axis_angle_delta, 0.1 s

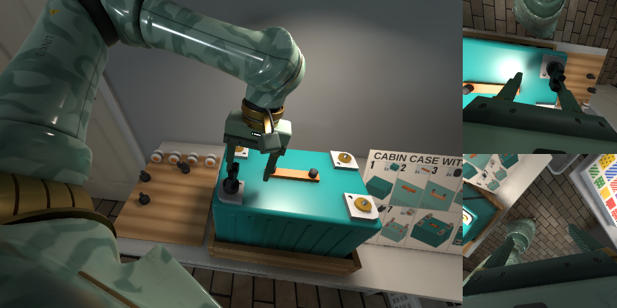R 415 -390 500, 0 0 -100, 0 -100 0, 110. L 366 179 319, -15 2 -99, -41 91 8, 69. Base. Head 38 45. Camera 143 50 624, 56 43 -71, 61 -79 0

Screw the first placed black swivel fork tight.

right position: 0.0 0.0 0.0; rotation: 0.48 -0.77 0.41 0.1
left position: 0.5 -0.5 0.0; rotation: -0.07 -0.56 0.83 1.2; gripper: 6.8
